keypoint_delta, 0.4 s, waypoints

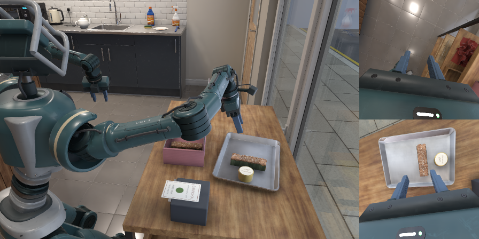R 225 489 845, 36 93 -7, -21 1 -98, 54. L -381 513 1145, -3 94 34, 100 1 4, 44. Base. Camera 662, 0 48 88, 100 0 0

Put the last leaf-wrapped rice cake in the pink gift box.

R541627481500501491485502495 L500500500500500500500500500 B500500500
